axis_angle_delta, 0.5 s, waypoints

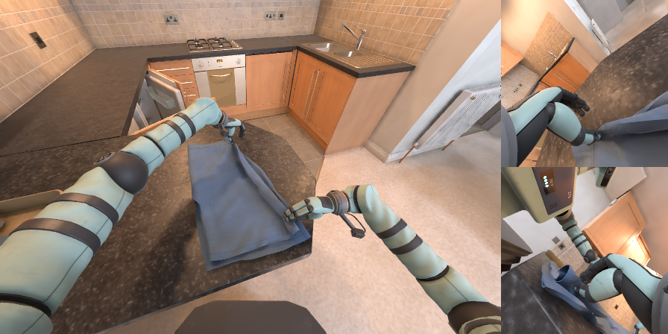R 357 -107 941, -10 78 -62, -8 61 79, 0, tips 16 36 103, 18 48 105, 8 49 106. L 708 56 941, 8 -6 -100, -74 67 -10, 38, tips 12 -14 105, 18 -64 106, 3 -64 106. Base. Head 0 39. Camera 148 -1 1363, 69 0 -73, 0 -100 0

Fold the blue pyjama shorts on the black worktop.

right position: -0.1 0.0 0.0; gripper: 0.0; thumb: 0.2 3.1 -1.9; index: -0.2 -2.4 -1.3; middle: -0.3 -1.3 -0.7
left position: -2.0 0.0 4.0; rotation: -0.73 -0.69 -0.06 0.5; gripper: 3.4; thumb: 0.0 -0.3 0.0; index: 0.0 0.4 -0.1; middle: 0.0 0.1 -0.1
base: 0.0 0.0 0.0
head: 0.2 0.0
